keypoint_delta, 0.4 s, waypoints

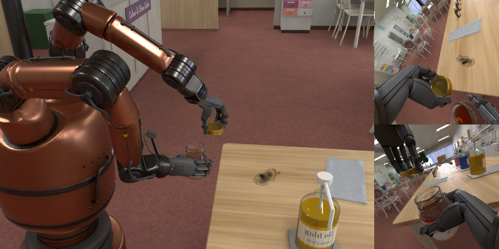R 13 593 945, 45 34 83, 88 1 -48, 65, tips 11 0 105, 17 82 106, 3 74 106, -11 77 102. L 61 492 955, -1 100 1, -80 0 -60, 50, tips 14 -10 105, 18 -73 105, 3 -74 105, -10 -68 102. Camera 664, -1 45 89, 100 3 0

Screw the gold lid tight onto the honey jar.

R488499544471499498454499536t503536498i500481502m501485497r501492500 L431492529539501490460500511t502457484i499527495m501517497r501506499
